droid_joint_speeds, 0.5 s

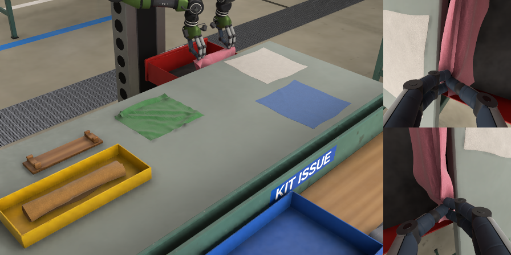R joints -56 -12 94 11 -89 56, 281 22 834, 46 -1 -89, 89 -1 46, 0, tips 0 -7 145, 12 3 146, -12 4 146. L joints -1 -30 107 0 -90 0, 284 219 833, 45 0 -89, -89 1 -45, 0, tips 0 7 145, 12 -3 147, -12 -3 146. Torso joints 782. Base. Camera 1650 -1385 1724, -59 59 -54, 70 72 2

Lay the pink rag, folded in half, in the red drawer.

[0.05, 0.06, -0.15, 0.04, 0.04, -0.07, 1.00, 0.000, 0.000, 0.000, 0.000, 0.000, 0.000, 0.000, 0.000, 0.000, 0.00, 0.07, -0.14, 0.00, 0.00, 0.00, 1.00, 0.000, 0.000, 0.000, 0.000, 0.000, 0.000, 0.000, 0.000, 0.000, 0.000, 0.000, 0.000, 0.000]
